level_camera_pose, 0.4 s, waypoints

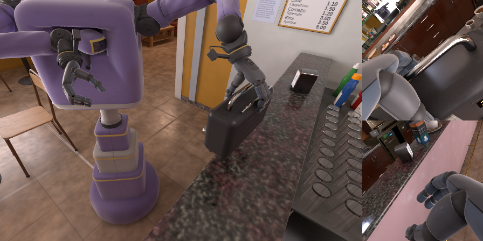R -236 275 456, 83 53 -20, -38 26 -89, 41, tips 17 12 106, 26 69 107, 7 69 107. L 202 269 450, 4 100 -4, -72 6 70, 83, tips 17 14 103, 26 -86 107, 7 -86 107. Camera 472, 4 61 79, 100 -6 0
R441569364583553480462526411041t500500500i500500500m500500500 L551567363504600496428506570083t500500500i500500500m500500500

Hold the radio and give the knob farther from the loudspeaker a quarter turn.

R447571360589533469458537417042m500499500 L528559359504600496422506562069t497490502i500530498m500519500
